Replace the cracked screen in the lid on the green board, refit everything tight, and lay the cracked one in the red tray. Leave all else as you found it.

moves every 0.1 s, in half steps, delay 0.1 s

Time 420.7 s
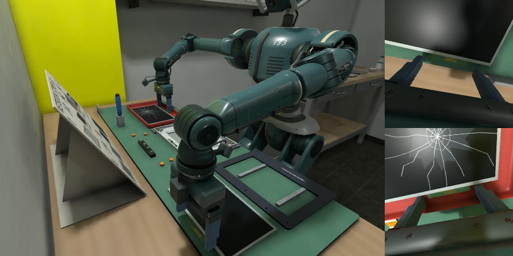C524 R469595514503600502446500584095e499518579 L503592332501600499552499415096e567522370

L500520500
L502512502
L504504502
hold
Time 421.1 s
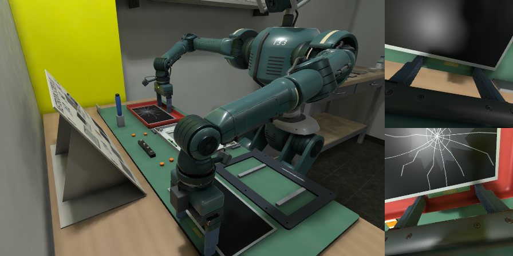C524 R469595514503600502446500584095e499518579 L503596332500600499552499415096e567524370

L504504502
hold
L502504502502500500460
L502504502502500500460
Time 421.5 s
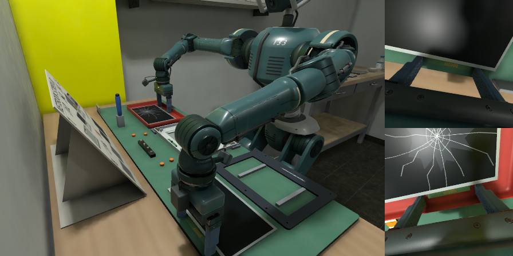C524 R469595514503600502446500584095e499518579 L504596332500600499552499415096e567523370

L502504502502498500460
L500504502502498500460
L500504500500500500490
L500504502500500500490
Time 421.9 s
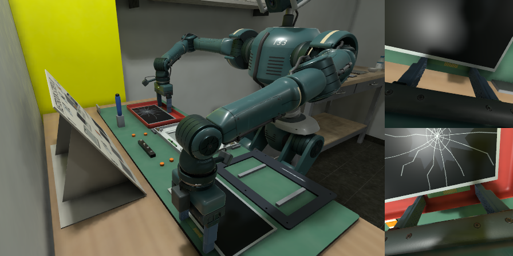C524 R469595514503600502446500584095e499518579 L504596332500600499553499415080e567524370

L500504500502500500490
hold
hold
hold
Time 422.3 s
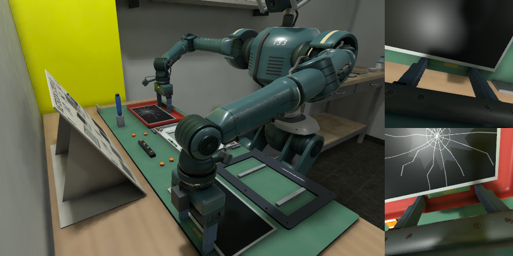C524 R469595514503600502446500584095e499518579 L504596332501600499553499415079e567524370

hold
R500486500 L500498500502500498500
R500474500 L500490500504500494500
R498468498 L500482500506500492500
R500466498500500500460 L500480502504500494500
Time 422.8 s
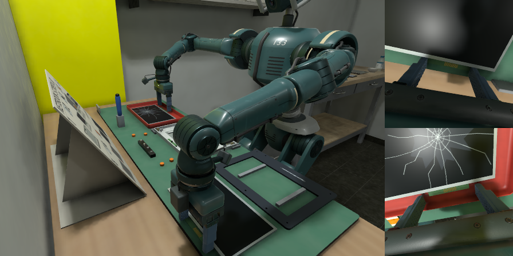C524 R469591514503600502446500584095e499517579 L504595332503600501553499415079e562526374

R502460488500500500460 L500488502502500496500
R501450474500500502460 L502494500
R501444458498500502460e485476476
R502442448498500502467e481470469
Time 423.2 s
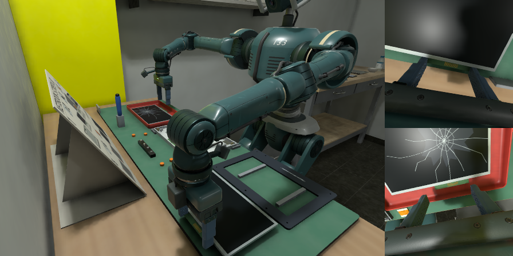C524 R469582510502600501446500584071e498514577 L504593333506600502553499415079e560527376

R502454454
R501468466
R499484482
L500498502502500500500
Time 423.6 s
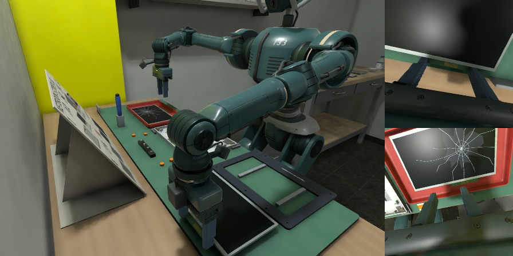C524 R469573502501600501446500584043e495510572 L504593332506600502553499415079e560527376

R500500500
hold
hold
L506486504
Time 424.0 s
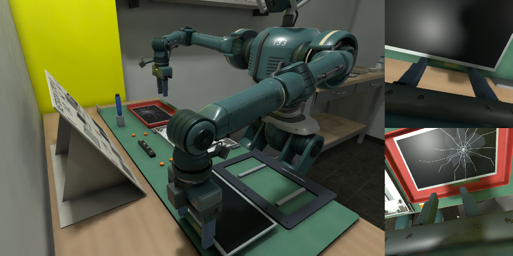C524 R469572501501600501446500584043e495510571 L504592333505600503553499415079e559528377

L508472508500502498500
L509466516500512498500
L505474528502522500500
L503480534504528500500
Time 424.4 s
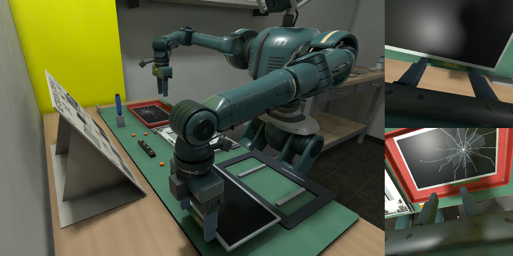C524 R469572501501600501446500584043e495510571 L505587335506600502547499412079e567519370

L503484538502530500500
L499488542502532500500
L499490544502532498500
L500494546502532498500e508474500
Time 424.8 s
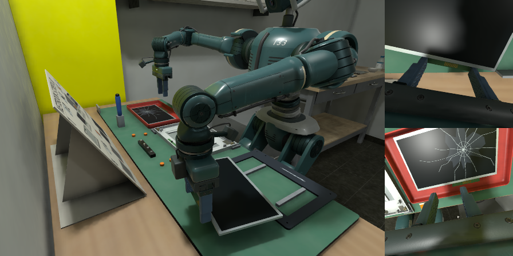C524 R469572501501600501446500584043e495510571 L505585343506600501526500403079e572514367

L500494548502532498500e508478500
L500494552502534498500e508482500
L498496552502532498500e506490500
L498498552502532500500e502490500
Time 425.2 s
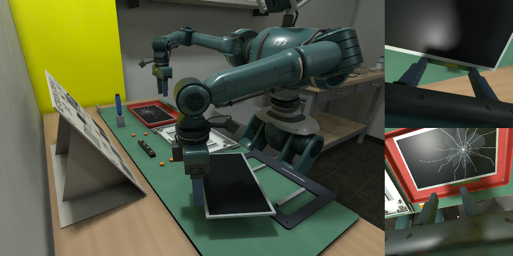C524 R469572501501600501446500584043e495510571 L505584353507600500504500400079e573510367

L498498554502532500500
L498498556500532498500
L498498558500532498500
L498498558500532498500
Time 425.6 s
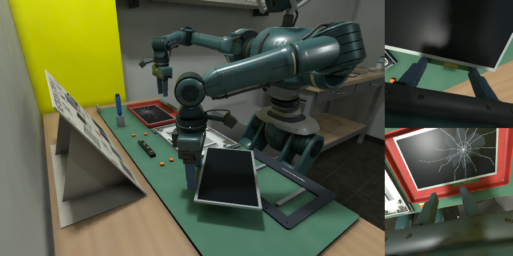C524 R469572501501600501446500584043e495510571 L504584364507600499479500402079e573508367

L498498556502532498500
L498498558502532498500
L498500558500532498500
L500500558500534500500
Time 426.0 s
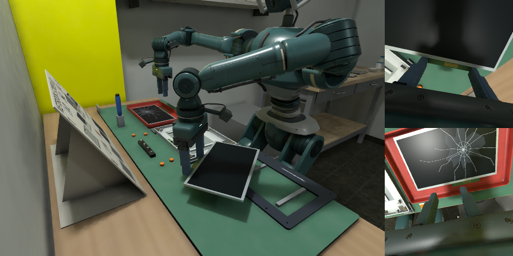C524 R469572501501600501446500584043e495510571 L504583377508600497456501410079e571506369

L500500558500534500500
L500498556500532498500
L502498556500532498500
L502500556500532498500
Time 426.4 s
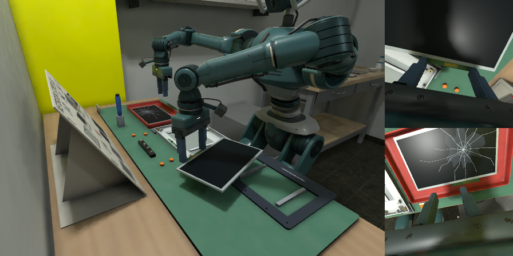C524 R469572501501600501446500584043e495510571 L503583391507600495432501426079e568505371

L502500556500532498500e483488519
L504500556500532498500
L504498554500532498500
L504500552500532498500
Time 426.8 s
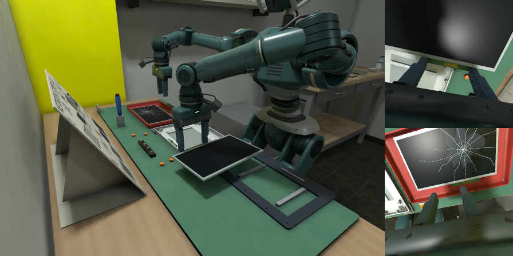C524 R469572501501600501446500584043e495510571 L504584403506600493416501445079e564503375

L504500552500532500500
L506500552500532500500
L506500550500532498500
L506500550500534498500
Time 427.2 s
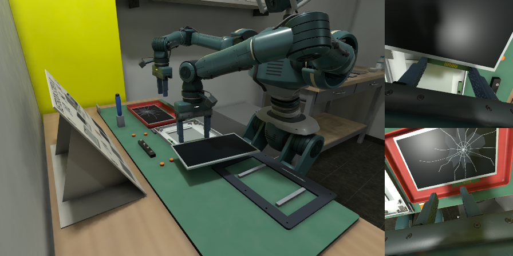C524 R469572501501600501446500584043e495510571 L505584415504600492406501467079e561503379

L508498548498534498500
L508498546498532500500
L507500544500532500500
L507500544500532500500
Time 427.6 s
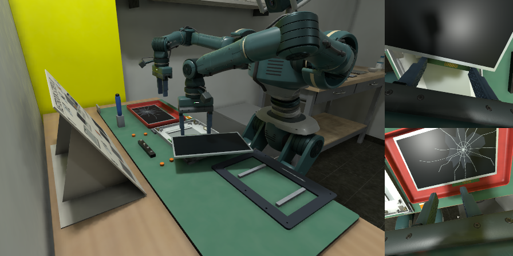C524 R469572501501600501446500584043e495510571 L506584424503600491401502489079e558503382

L507500542498532500500
L509500540498532498500
L509500538500532498500
L509498536500532500500e489494518
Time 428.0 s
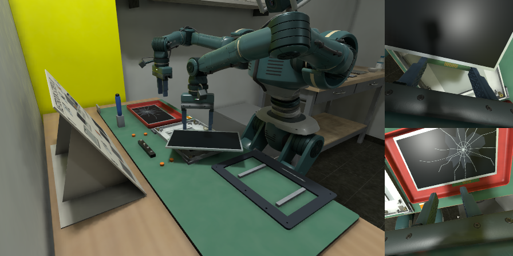C524 R469572501501600501446500584043e495510571 L508584433501600490401502514079e555503385

L509498536498532500500e489492520
L509500534498532500500e489496518
L509500532498532500500e490500514
L509500530500532500500e492500512
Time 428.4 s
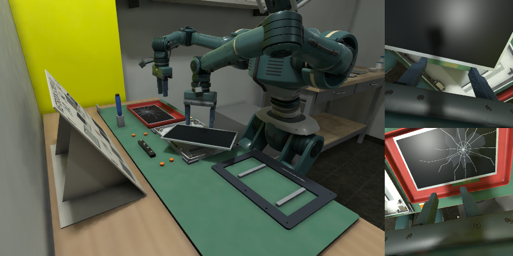C524 R469572501501600501446500584043e495510571 L510584441498599490407502538079e553502389

L509502528500532500500e492500512
L509502526498532500500e492498512
L511502524498532500500e494500508
L511502520498532500500e496500506
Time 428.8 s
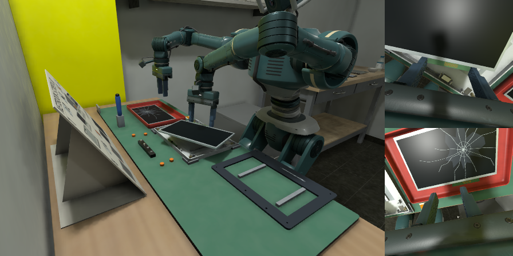C524 R469572501501600501446500584043e495510571 L512585447496599490420502559079e551502392

L509502518498532500500e496500506
L509504516498534500500e496500506
L510508514500532500500e498502502
L506512512500524500500
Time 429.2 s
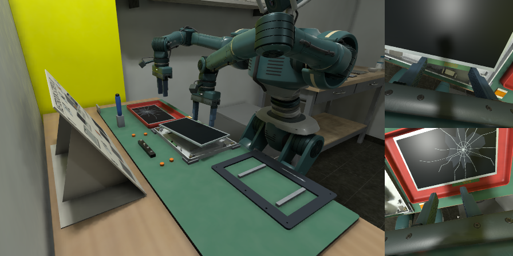C524 R469572501501600501446500584043e495510571 L514586452493599491440503580079e550503393

L502514512500514500500
L500510508498506502500
L500504502498502502500
hold
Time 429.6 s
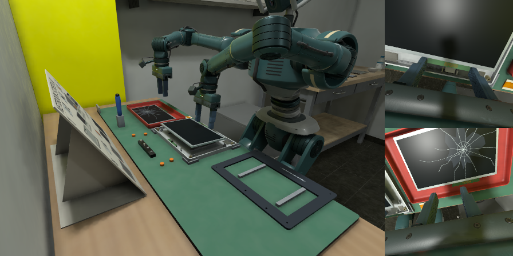C524 R469572501501600501446500584043e495510571 L515588454492599492447503585079e549504394

hold
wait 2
L498498498
hold
hold
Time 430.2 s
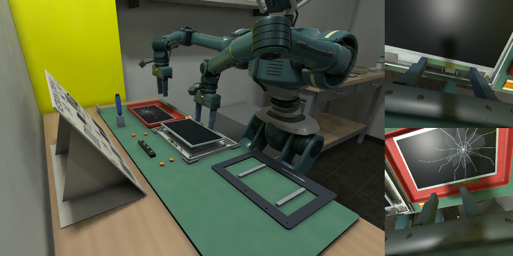C524 R469572501501600501446500584043e495510571 L515588453492599492448503585079e549504394

hold
L500506500
L500512502
L500516502
L500516502498500502500
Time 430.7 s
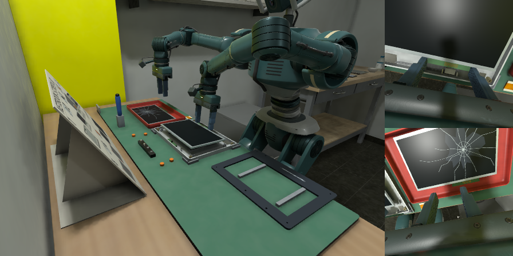C524 R469572501501600501446500584043e495510571 L515590453492599492448503585079e549505394

L500512502
L500508502
L500504504
L498502506
